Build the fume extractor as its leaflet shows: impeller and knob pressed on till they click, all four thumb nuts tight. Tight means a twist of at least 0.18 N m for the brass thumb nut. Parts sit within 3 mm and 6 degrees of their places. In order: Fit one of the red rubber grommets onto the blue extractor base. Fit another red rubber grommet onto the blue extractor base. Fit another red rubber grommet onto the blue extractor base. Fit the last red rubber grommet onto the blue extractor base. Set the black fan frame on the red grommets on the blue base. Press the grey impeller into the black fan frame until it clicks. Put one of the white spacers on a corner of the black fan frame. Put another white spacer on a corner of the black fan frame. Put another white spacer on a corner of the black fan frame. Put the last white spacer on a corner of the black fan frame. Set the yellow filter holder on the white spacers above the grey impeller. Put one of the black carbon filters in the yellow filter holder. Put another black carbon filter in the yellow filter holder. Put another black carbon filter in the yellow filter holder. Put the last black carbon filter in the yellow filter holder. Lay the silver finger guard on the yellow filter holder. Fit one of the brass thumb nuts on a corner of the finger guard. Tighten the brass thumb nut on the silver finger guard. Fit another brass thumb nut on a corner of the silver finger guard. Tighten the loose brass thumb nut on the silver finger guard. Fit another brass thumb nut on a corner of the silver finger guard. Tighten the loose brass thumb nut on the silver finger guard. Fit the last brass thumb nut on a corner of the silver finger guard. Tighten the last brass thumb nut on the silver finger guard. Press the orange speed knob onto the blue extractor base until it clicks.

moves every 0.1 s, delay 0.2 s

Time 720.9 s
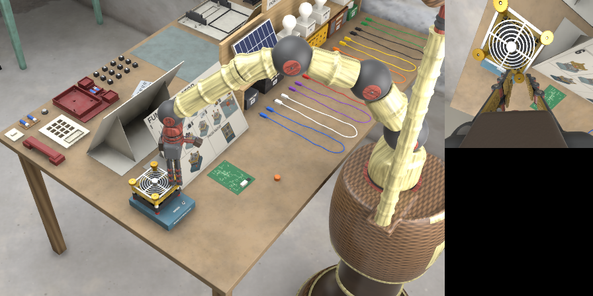C545 R463846569500600500506500600032e552718562

R501498500500448500500
R502498500500448500500
R502498500500449500500
R501498500500449501500
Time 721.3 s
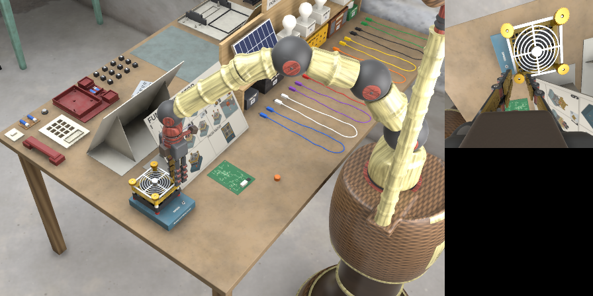C545 R463846569500600500427500568032e551718562

R501498501500448501500
R502497501500448500500
R502498500500448500500
R501498500500448500500
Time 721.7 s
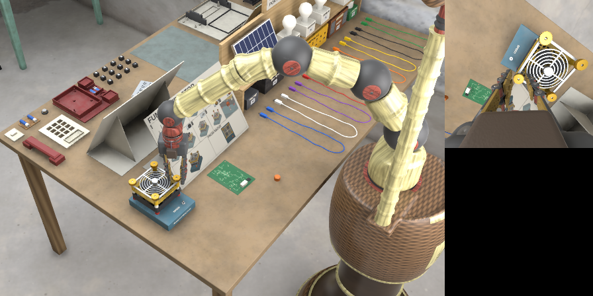C545 R463846569500600500400500497033e552718562

R502498500500448500487
R502498500500448500500
R502498500500452500500
R501498500500470500500
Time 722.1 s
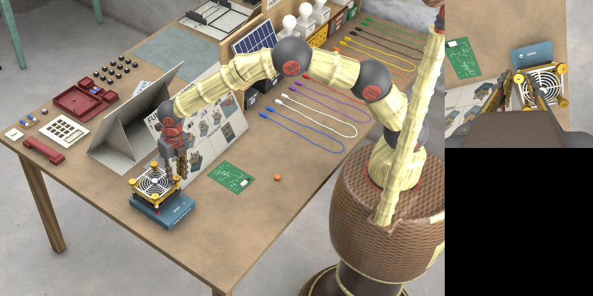C545 R463846569500600500431500427032e552718562

hold
hold
R502498500500500501486
hold
